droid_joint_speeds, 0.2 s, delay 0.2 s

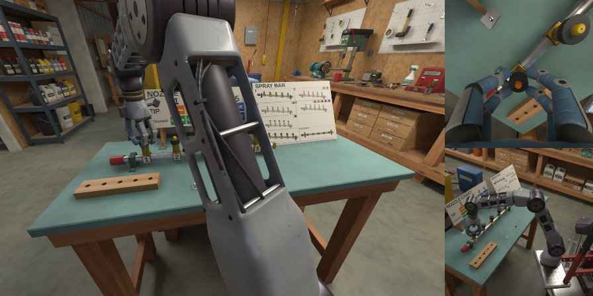R joints 9 25 81 0 73 162, 907 -94 100, 3 -1 -100, -99 -16 -3, 24, tips 19 -20 147, 18 19 147, -18 20 146, -18 -20 146. Torso joints 225. Base. Head -47 27. Camera 312 123 366, 61 -65 -46, -73 -68 0

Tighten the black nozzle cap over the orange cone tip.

[0.02, -0.01, 0.02, 0.03, 0.00, -2.01, 0.78, -0.001, 0.005, 0.001, 0.000, 0.000, 0.000, 0.000, 0.000, 0.000, 0.000, 0.000, 0.000, 0.000, 0.000, 0.000, 0.00, 0.00, 0.00]
